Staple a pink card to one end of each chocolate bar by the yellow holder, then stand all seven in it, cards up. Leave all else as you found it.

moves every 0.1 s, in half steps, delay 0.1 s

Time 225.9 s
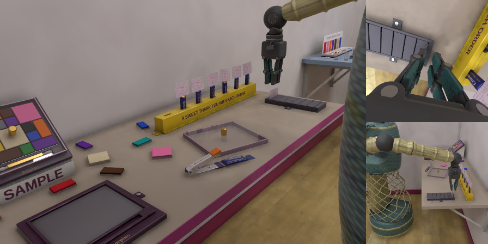C520 R584573557500600500427500568016e682480494

R499498498
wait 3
R508516497506500504500
R513534495509500508500
R511538496
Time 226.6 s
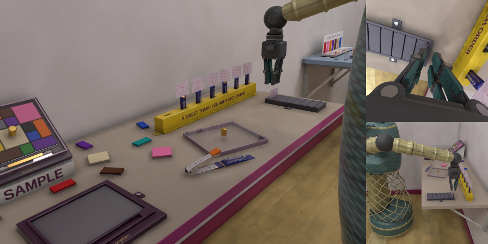C520 R585574557499600502427498568016e683480494

R504532499503502501500
R497518499
R499504498500500500484
hold
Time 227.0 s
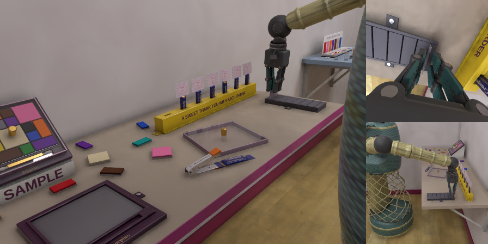C520 R586581556497600504427495568016e685482494

hold
hold
hold
hold
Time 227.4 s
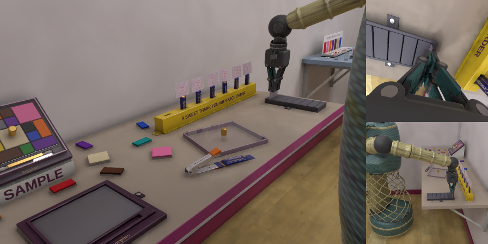C520 R587581556497600504427495568000e685482494

R499496498
R499478498
R497462491502498499500e510486492
R486462467501492497500e508486493
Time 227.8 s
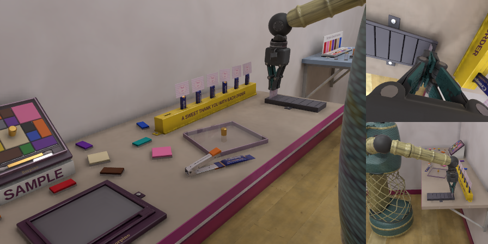C520 R587578556497600504427495568000e686481493

R473470440499484496500
R462474414499476496500
R453474394498470494500
R450478384498468494500e480472496
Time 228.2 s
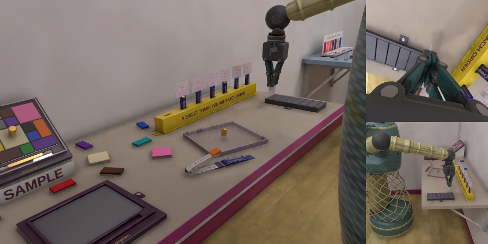C520 R581572541499600504418496557000e686476492

R447484383498468494500e475478500
R447490383497468492500e466476501
R448492385497468492500e454476503
R450496386496468495500e453480504
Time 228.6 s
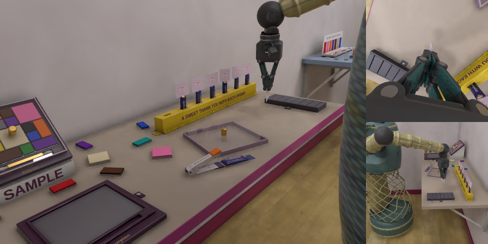C520 R570569516503600504407501536000e681470491

R453498394496470495500e453480504
R464500419497478497500e459488504
R473500440499484496500e470492504
R475500447499486496500
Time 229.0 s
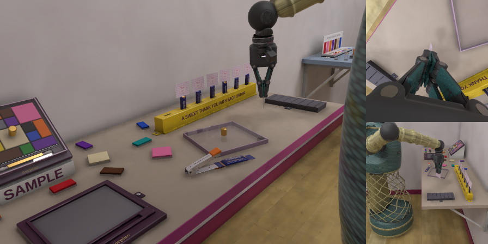C520 R561568496506600503402505517000e671466492

R472502438499482496500
R460504414499476496500
R454506395499472496500e429488503
R450508386498470494500e415492504
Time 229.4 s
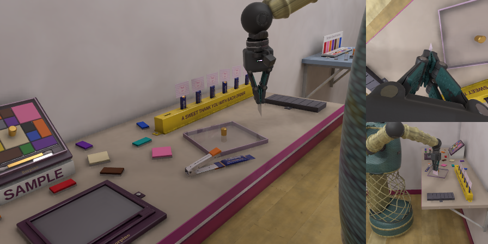C520 R554569480508600504400508502000e661463492

R450512384498468494500e403492500
R448516385498468494500e395494496
R447518383498468494500e390498493
R451520388496468495500e388502488
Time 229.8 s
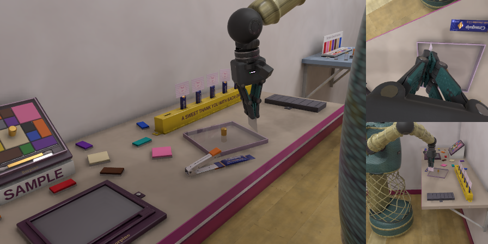C520 R543572455512599506403513478000e640460492

R456522397496472495500e394506486
R463518417499478496500e413510487
R474514443499484498500e439508489
R486506473
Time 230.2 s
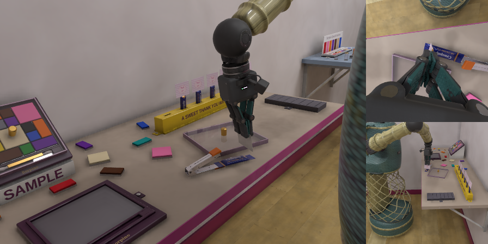C520 R534577434515599508410516459000e614461488

R497502492498498501500
hold
hold
hold
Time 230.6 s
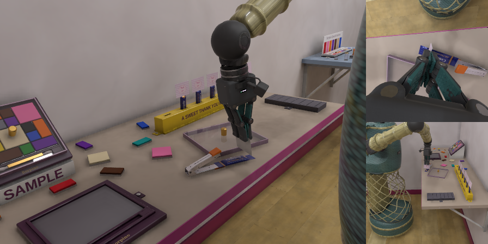C520 R534577433514599507411516458000e613462488

hold
R498506501
R497514499
R497518499
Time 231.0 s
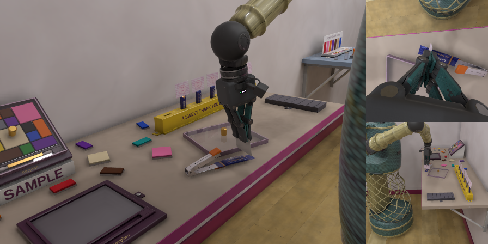C520 R533578433514599507411516458000e613462489

R497516499
hold
R500502500499500498510
R500500500499498498507
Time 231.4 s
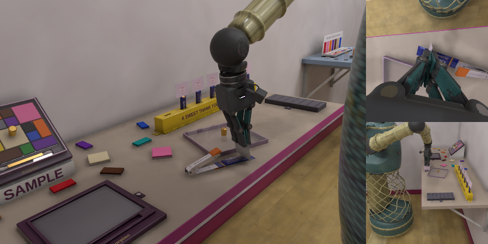C520 R533581433514599507411516458000e611463489

hold
hold
hold
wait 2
R492500494
